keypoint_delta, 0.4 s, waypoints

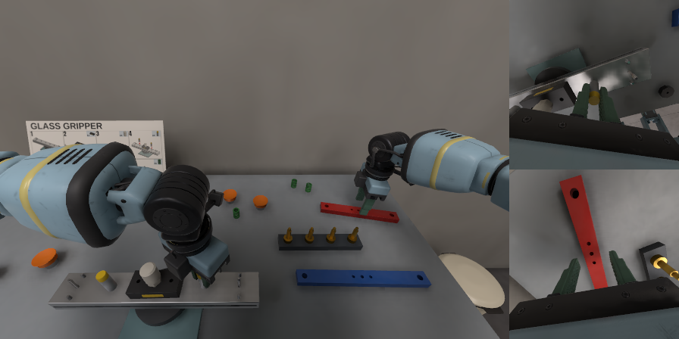R 336 481 449, -1 100 0, -20 0 -98, 52. L -100 406 192, -1 100 -1, 84 0 -54, 17. Base. Camera 534, 0 61 79, 100 0 0

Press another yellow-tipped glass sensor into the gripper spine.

R500500500 L500509501486500509514500491 B500500500
